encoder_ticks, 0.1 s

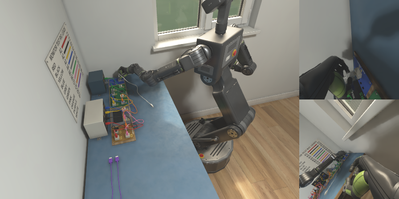R joints -35 13 7 131 93 -50 9, 278 -84 130, 0 100 -9, 100 0 -1, 9, tips 18 30 106, 18 64 108, 7 44 74, -10 40 66, -21 39 60. L joints 55 31 -66 59 -2 -39 5, 717 338 47, 48 71 -51, -82 57 3, 4, tips 18 -33 107, 18 -59 109, 6 -46 62, -10 -44 56, -22 -42 50. Torso joints 426. Base. Camera -451 1067 898, 56 -52 -65, -72 -69 -9
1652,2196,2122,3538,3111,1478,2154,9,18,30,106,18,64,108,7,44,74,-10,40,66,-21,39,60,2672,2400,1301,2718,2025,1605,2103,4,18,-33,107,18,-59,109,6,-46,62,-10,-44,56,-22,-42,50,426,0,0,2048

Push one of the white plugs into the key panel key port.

1653,2196,2122,3538,3110,1478,2155,9,18,30,106,18,64,108,7,44,75,-10,40,66,-21,39,59,2672,2398,1301,2715,2025,1606,2103,0,21,-57,92,23,-38,93,6,-46,63,-10,-44,56,-22,-43,50,426,0,0,2048
